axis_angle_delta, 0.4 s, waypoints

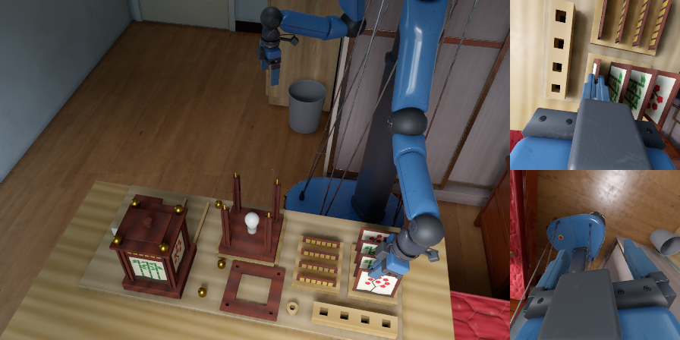R 310 -225 983, 0 0 -100, 0 -100 0, 94. L 325 604 898, 29 -18 -94, -52 -85 0, 4. Base. Camera 829 1082 1940, -23 -65 -72, -94 33 0

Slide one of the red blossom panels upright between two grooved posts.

right position: 0.0 0.0 0.0
left position: 1.2 -0.5 6.1; gripper: 0.0
base: 0.0 0.0 0.0
